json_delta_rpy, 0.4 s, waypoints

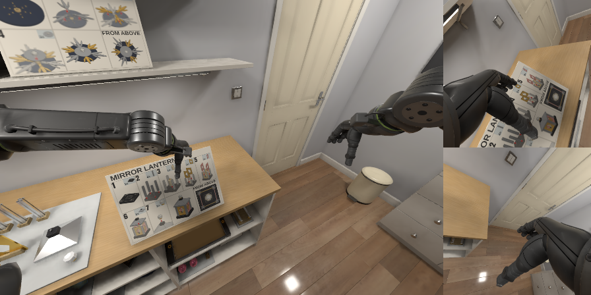R 507 -257 426, 0 0 -100, 100 0 0, 81, tips 13 -10 103, 18 89 104, 3 90 105, -11 90 102, -24 88 86. L 466 190 345, 0 0 -100, -100 0 0, 81, tips 13 10 103, 18 -89 104, 3 -90 105, -11 -90 102, -24 -88 86. Base. Head 9 37. Camera 139 14 676, 79 12 -60, 16 -99 0

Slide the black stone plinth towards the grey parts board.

{"right": {"position": {"x": 0.0, "y": -0.6, "z": -0.1}}, "left": {"position": {"x": -0.1, "y": -0.6, "z": 0.1}}, "base": {"forward": 1.9, "left": 93.7, "turn_left": -8.1}}
